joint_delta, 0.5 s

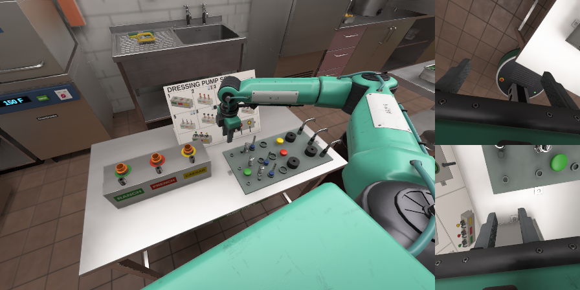R joints 83 57 -92 108 -96 84 -34, 549 -300 142, 0 0 -100, -100 8 0, 33. L joints 94 78 -84 122 96 -98 60, 449 392 276, 0 0 -100, 26 -97 0, 110. Torso joints 670. Base. Head -27 48. Camera 124 -35 651, 59 -30 -75, -46 -89 0

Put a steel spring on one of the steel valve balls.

R466603485477483443380504 L500499500498500499499500 B500500500 E501500
